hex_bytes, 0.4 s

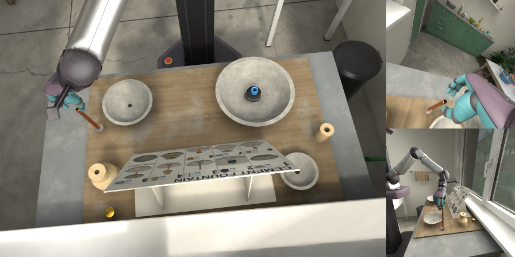R -366 664 316, -2 100 -6, -95 0 32, 29, tips 15 24 124, 24 69 126, 6 69 126, -10 40 66, -22 39 60. Base. Camera 871, -6 94 34, 100 6 0

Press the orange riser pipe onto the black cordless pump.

7D37FFACB7FD7F0800B05800800800800800800800800800800800800800800800800800800
